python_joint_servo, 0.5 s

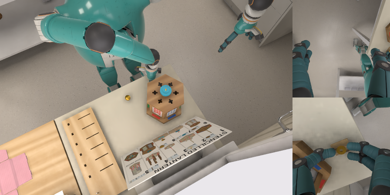R joints 136 8 -122 105 -58 33 128, 297 84 863, 0 0 -100, -85 53 1, 21, tips 0 -20 129, 12 18 130, -12 19 131. L joints 92 96 -65 97 -73 101 -65, 416 432 1108, 0 0 -100, 0 -100 0, 126, tips 0 75 145, 12 -74 147, -12 -74 147. Torso joints 474. Base. Camera 733 -149 1885, -33 15 -93, 47 88 -3
right.servo_j([2.374, 0.132, -2.128, 1.831, -1.009, 0.575, 2.229])
right.gripper.move(0.021)
right.move_thumb(0.000, -0.020, 0.129)
right.move_index(0.012, 0.018, 0.130)
right.move_middle(-0.012, 0.019, 0.131)
left.servo_j([1.613, 1.681, -1.132, 1.699, -1.277, 1.767, -1.134])
left.gripper.move(0.126)
left.move_thumb(0.000, 0.075, 0.145)
left.move_index(0.012, -0.074, 0.147)
left.move_middle(-0.012, -0.074, 0.147)
torso.move(0.474)
base.move(0.000, 0.000, 0.000)

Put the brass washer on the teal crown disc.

right.servo_j([2.374, 0.131, -2.130, 1.832, -1.011, 0.572, 2.230])
right.gripper.move(0.010)
right.move_thumb(0.000, -0.015, 0.129)
right.move_index(0.012, 0.012, 0.131)
right.move_middle(-0.012, 0.012, 0.131)
left.servo_j([1.613, 1.681, -1.132, 1.698, -1.277, 1.767, -1.135])
